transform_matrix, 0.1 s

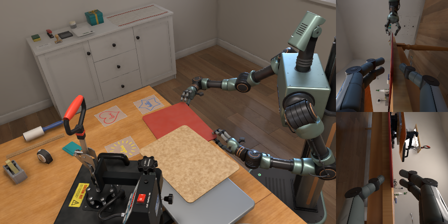R 643 -177 4, 22 98 0, 0 0 100, 32, tips 0 -25 146, 12 24 147, -12 24 147. L 421 97 3, 81 -59 0, -1 0 -100, 31, tips 0 24 145, 12 -24 146, -12 -24 146. Camera 322 1244 1062, 23 -76 -61, -97 -23 -8
right matrix: -0.976 0.000 0.216 0.643 0.216 -0.003 0.976 -0.177 0.001 1.000 0.002 0.004; gripper: 0.032; thumb: 0.000 -0.025 0.146; index: 0.012 0.024 0.147; middle: -0.012 0.024 0.147
left matrix: -0.593 -0.005 0.805 0.421 -0.805 0.001 -0.593 0.097 0.002 -1.000 -0.005 0.003; gripper: 0.031; thumb: 0.000 0.024 0.145; index: 0.012 -0.024 0.146; middle: -0.012 -0.024 0.146

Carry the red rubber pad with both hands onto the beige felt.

right matrix: -0.976 0.001 0.218 0.647 0.218 -0.001 0.976 -0.170 0.001 1.000 0.001 0.003
left matrix: -0.591 -0.006 0.806 0.430 -0.806 0.002 -0.591 0.100 0.002 -1.000 -0.006 0.003; gripper: 0.032; thumb: 0.000 0.025 0.145
